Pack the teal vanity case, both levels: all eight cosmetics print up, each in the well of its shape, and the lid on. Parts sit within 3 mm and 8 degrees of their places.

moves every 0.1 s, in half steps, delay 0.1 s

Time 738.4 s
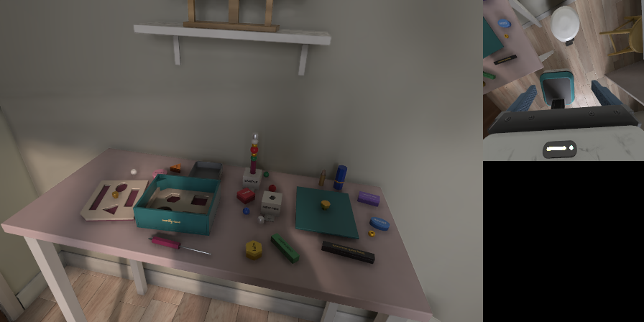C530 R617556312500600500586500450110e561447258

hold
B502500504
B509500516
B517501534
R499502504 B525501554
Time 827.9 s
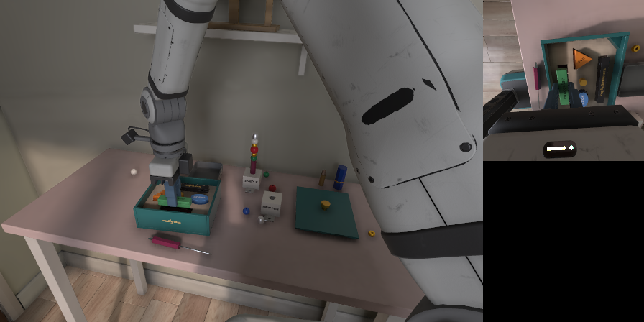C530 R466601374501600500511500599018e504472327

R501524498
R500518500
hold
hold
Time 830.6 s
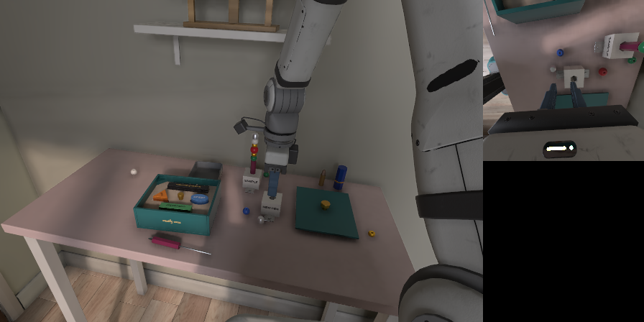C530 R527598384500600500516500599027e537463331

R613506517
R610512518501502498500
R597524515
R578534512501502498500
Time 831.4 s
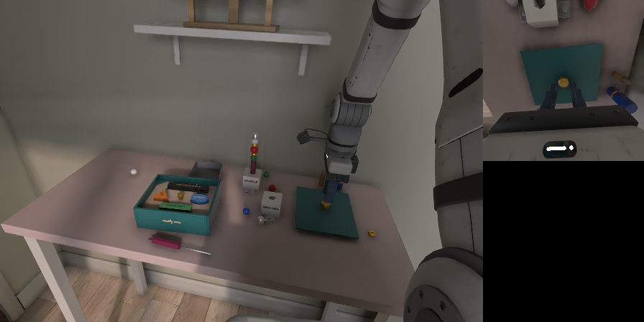C530 R561606389500600500519500598027e555470338

hold
hold
hold
R500510500500500500511
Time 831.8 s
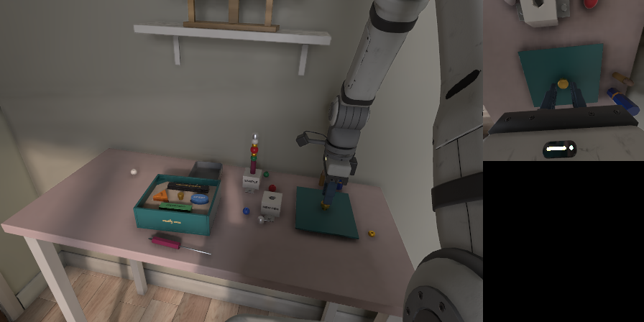C530 R560607390500600500519500598027e555470339

R498520499
R498528499
R500526500
R500522500
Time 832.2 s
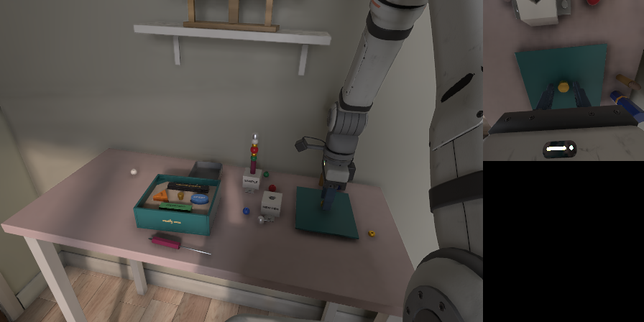C530 R560611389500600500519500598038e556472341

R500518500
R500510500
R500504500
hold
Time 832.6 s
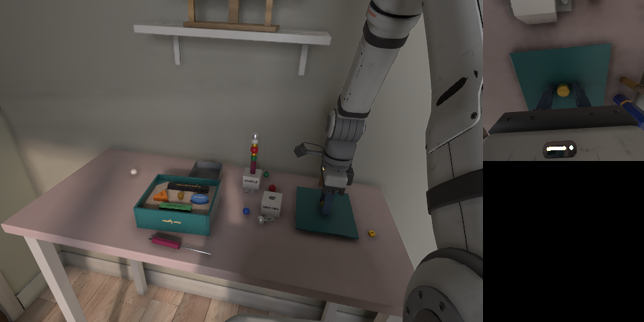C530 R560614389500600501519500598038e556475343

hold
R500500500498500499480
hold
R500498500500500500500
hold
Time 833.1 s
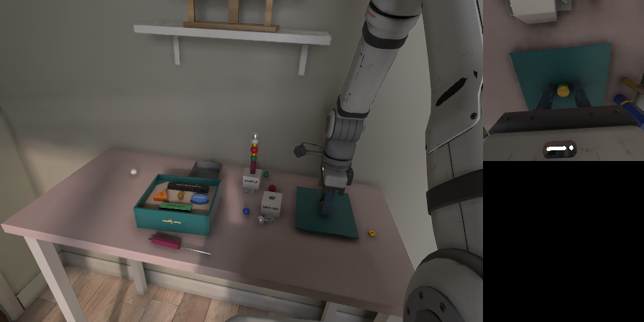C530 R560614389500600500519500598033e556475344

hold
hold
hold
R500500500500500500494
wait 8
R500484500
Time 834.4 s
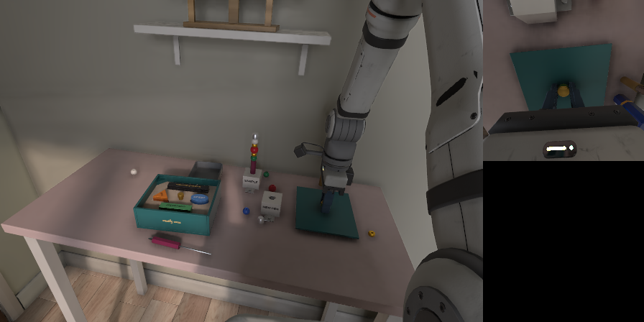C530 R560614389500600500519500598022e556475344

R497462500500502500500
R487428500500510500500
R473404498500520500500
R446402500500536500500
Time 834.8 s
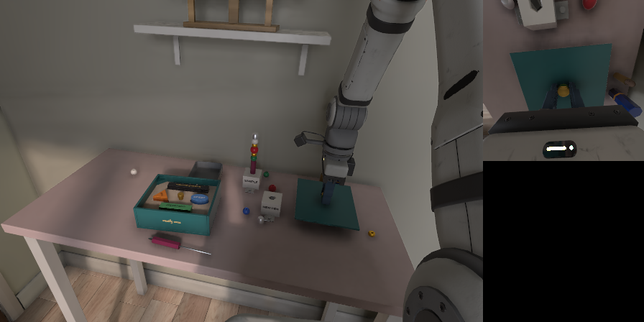C530 R559605389500600500523500597022e555470339

R420420499500552500500
R396448500500560500500
R386470500499564502500
R382486499499566502500
